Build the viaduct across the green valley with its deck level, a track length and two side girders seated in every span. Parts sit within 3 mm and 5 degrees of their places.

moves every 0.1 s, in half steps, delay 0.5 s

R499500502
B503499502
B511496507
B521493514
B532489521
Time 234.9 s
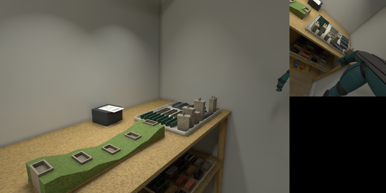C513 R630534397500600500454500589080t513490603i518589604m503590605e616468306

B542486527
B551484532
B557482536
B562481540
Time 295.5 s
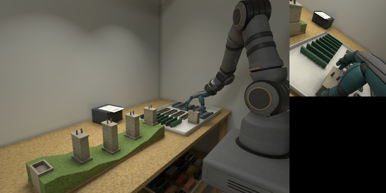C513 R563571461478596483426495567066t513500605i518578605m503579605e585472400

Rt500502500i500497500m500497500
Rt500504500i500495500m500495500
hold
Rt500504500i500495500m500495500
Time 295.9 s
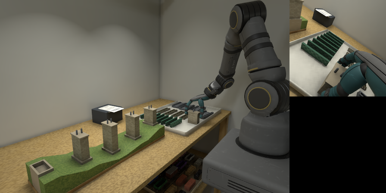C513 R563575461478596483426495567066t513500605i518578605m503579605e584474403

Rt500504500i500495500m500495500
Rt500504500i500495500m500495500
Rt500504500i500495500m500495500
Rt500504500i500495500m500495500
Rt500499500i500498500m500495500
Rt500504500i500497500m500499500
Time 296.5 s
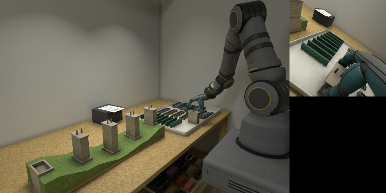C513 R563575461478596483426495567057t513504605i518573605m503573605e584474403

Rt501516499i500491499m500496499
Rt501527496i500485498m500493498
R500498500t502528494i500483496m500491497
R500482500t502529494i499481496m500489497
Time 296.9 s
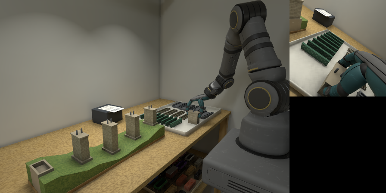C513 R563575461478596483426495567048t513507605i518568605m504568606e584474403

R499464501
R491442503
R480428502
R453422500
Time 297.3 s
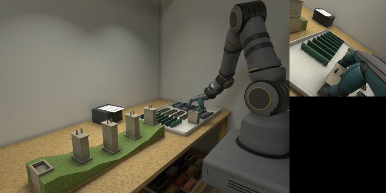C513 R563575461478596483426495567045t513509605i518566605m503567606e584474403

R426422498
R401430495503498500500
R390438491
R383448484503500500500
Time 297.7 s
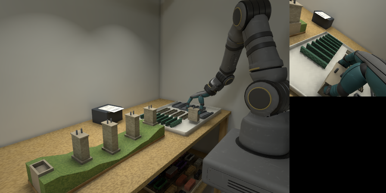C513 R562569461478596483426495567044t513509605i517566605m503566605e585472399

R380454481503500500500
R379460474504500499500
R381464470
R379468463503500500500
